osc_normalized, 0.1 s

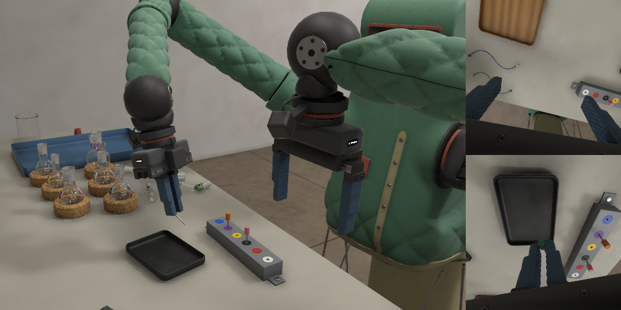R 650 -88 102, -8 25 -96, -95 -33 -1, 9. L 606 212 212, 0 0 -100, 0 -100 0, 110. Camera 1018 578 474, -57 -75 -33, -80 60 2

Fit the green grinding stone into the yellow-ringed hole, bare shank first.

[-0.043, 0.024, 0.040, -0.089, -0.042, 0.068, 0.99, 0.000, 0.000, 0.000, 0.000, 0.000, 0.000, -1.00]
